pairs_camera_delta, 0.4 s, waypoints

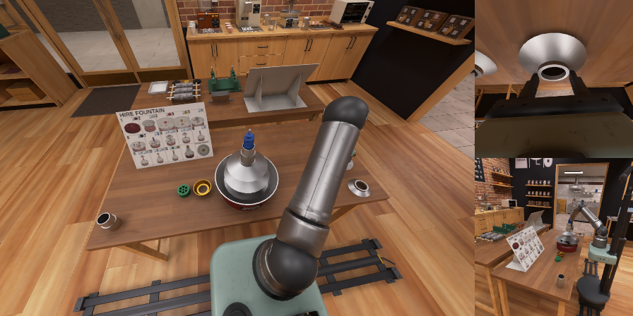R 587 -9 874, 51 42 75, -29 -74 61, 61. Base. Camera 711, 0 -63 -77

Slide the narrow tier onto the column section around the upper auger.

position x=-26 y=-29 z=-49 rotation rx=+0.1 ry=+0.0 rz=+0.0 grip=-10 | base forward=+0 left=+0 turn_left=+0.0
